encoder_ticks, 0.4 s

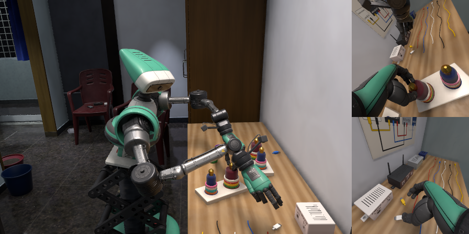R joints 42 69 -14 100 34 -84 101, 593 -520 141, 49 9 -87, 18 -98 0, 47, tips 15 16 125, 24 77 126, 6 78 125, -10 40 66, -22 39 59. L joints 107 -5 -89 76 76 -58 30, 492 -246 124, 0 0 -100, -56 83 0, 24, tips 15 -27 124, 24 -65 126, 6 -66 126, -10 -40 66, -22 -39 59. Torso joints 162. Base. Camera 313 -1359 742, -5 94 -33, 100 4 -4
2525,2833,1890,3187,2436,1096,3193,47,15,16,125,24,77,126,6,78,125,-10,40,66,-22,39,59,3266,1995,1035,2915,2910,1383,2386,24,15,-27,124,24,-65,126,6,-66,126,-10,-40,66,-22,-39,59,162,0,0,2048

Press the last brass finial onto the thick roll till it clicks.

2525,2833,1890,3187,2436,1097,3193,47,15,16,125,24,77,126,6,78,125,-10,40,66,-21,39,59,3267,1994,1036,2914,2911,1381,2385,4,15,-33,124,24,-61,126,6,-61,124,-10,-41,63,-21,-39,57,162,0,0,2048
